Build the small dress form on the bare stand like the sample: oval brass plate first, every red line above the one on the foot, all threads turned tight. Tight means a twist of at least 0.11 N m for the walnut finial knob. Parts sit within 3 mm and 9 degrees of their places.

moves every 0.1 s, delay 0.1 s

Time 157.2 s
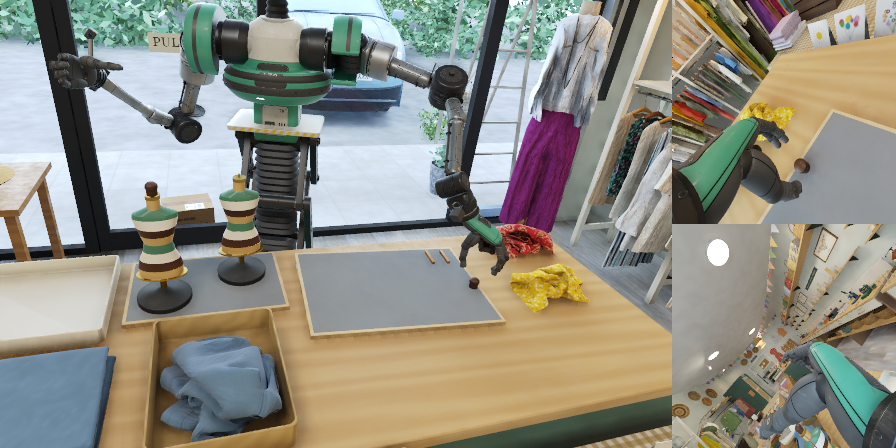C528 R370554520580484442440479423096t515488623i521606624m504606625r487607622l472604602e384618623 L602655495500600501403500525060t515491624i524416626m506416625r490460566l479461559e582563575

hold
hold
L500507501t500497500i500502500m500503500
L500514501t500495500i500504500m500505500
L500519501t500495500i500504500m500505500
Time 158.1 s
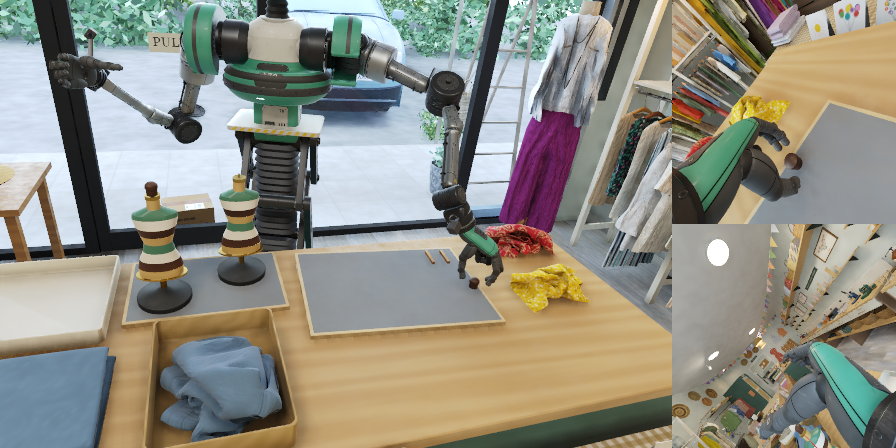C528 R370554520580484442440479423096t515488623i521606624m504606625r487607622l472604602e384618623 L602664495500600500403500524047t515484624i524422626m506423625r490460566l479461559e580567572

L500502501t500496500i500506500m500505500
Lt500496500i500506500m500505500
Lt500496500i500506500m500505500
Lt500496500i500506500m500505500
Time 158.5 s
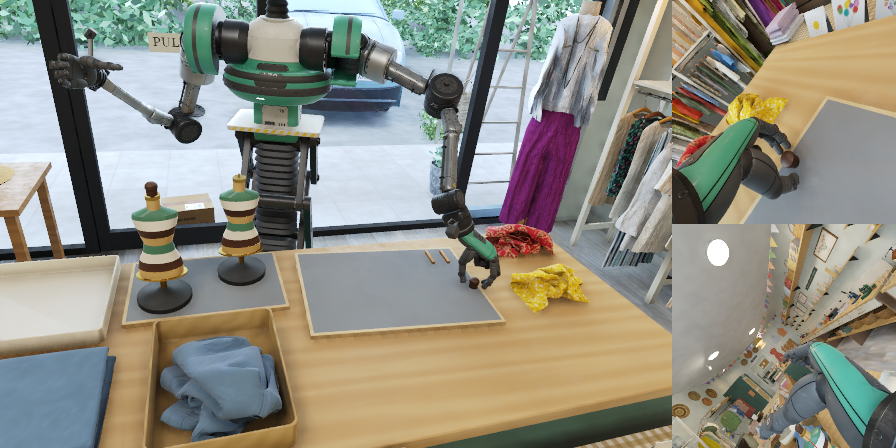C528 R370554520580484442440479423096t515488623i521606624m504606625r487607622l472604602e384618623 L602666495500600500403500525035t515480624i524429626m506429625r490460566l479461559e579568572

Lt500496500i500506500m500505500
Ri499500500m500490500r500497501 Lt499496500i500506500m500505500
Ri497500500m500466493r500476499l501488505 Lt499495500i500506500m500505500
Ri495500500m501445471r501442481l504457504 Lt500495500i500506500m500505500
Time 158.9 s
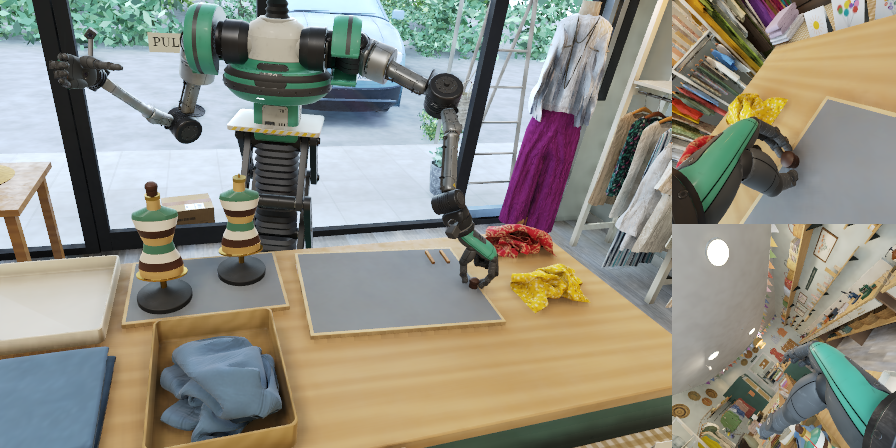C528 R370554520580484442440479423096t515488623i521606624m504604625r487606622l472604602e384618623 L602666495500600500403500525024t515475624i524436626m506436625r490460566l479461559e579568572

Ri495500500m502451457r502440455l507438480 Lt500499500i500502500m500505500
Rm502474462r503463450l506451456 Li500501499m500505500
Rm501493480r501489468l503479458 Lm500505500
Rm500498493r501499489 Lm500505500
